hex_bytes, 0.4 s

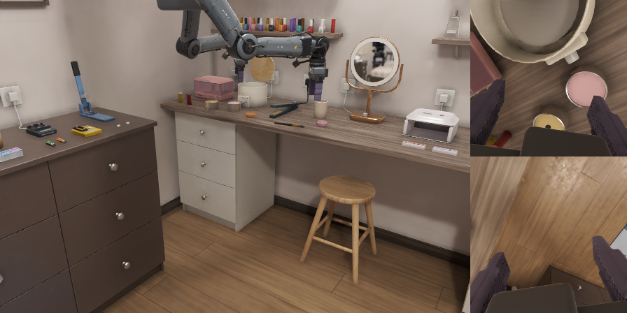R 340 369 1629, 0 100 0, 3 0 -100, 94. L 20 389 2209, -2 95 30, 16 30 -94, 94. Base. Camera 578, 0 37 93, 100 0 0

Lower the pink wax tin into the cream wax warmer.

8008008008008008000006B9A04A375507765E700E800800800
